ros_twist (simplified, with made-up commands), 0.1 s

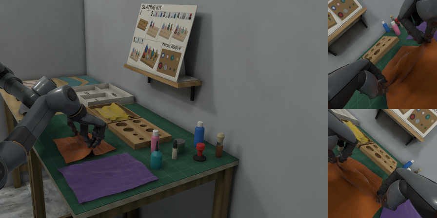R 426 -146 53, 2 1 -100, 100 8 2, 0, tips 17 32 123, 24 48 124, 6 44 123, -14 43 56. L 433 26 31, 5 0 -100, -98 20 -5, 0, tips 16 -36 124, 24 -52 125, 6 -51 126, -14 -43 56. Base. Camera 49 -1109 531, 55 77 -32, 82 -57 5

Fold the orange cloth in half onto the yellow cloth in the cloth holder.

right_twist: {linear: {x: 0.003, y: -0.001, z: 0.036}, angular: {x: 0.00, y: 0.01, z: 0.13}}
right_gripper: {position: 0.000}
right_thumb: {thumb_x: 0.000, thumb_y: 0.000, thumb_z: 0.000}
right_index: {index_x: 0.000, index_y: 0.000, index_z: 0.000}
right_middle: {middle_x: 0.000, middle_y: 0.000, middle_z: 0.000}
right_ring: {ring_x: 0.000, ring_y: 0.000, ring_z: 0.000}
left_twist: {linear: {x: 0.000, y: -0.007, z: 0.063}, angular: {x: 0.00, y: 0.00, z: 0.00}}
left_gripper: {position: 0.000}
left_thumb: {thumb_x: 0.000, thumb_y: 0.000, thumb_z: 0.000}
left_index: {index_x: 0.000, index_y: 0.000, index_z: 0.000}
left_middle: {middle_x: 0.000, middle_y: 0.000, middle_z: 0.000}
left_ring: {ring_x: 0.000, ring_y: 0.000, ring_z: 0.000}
cmd_vel: {linear: {x: 0.000, y: 0.000}, angular: {z: 0.00}}
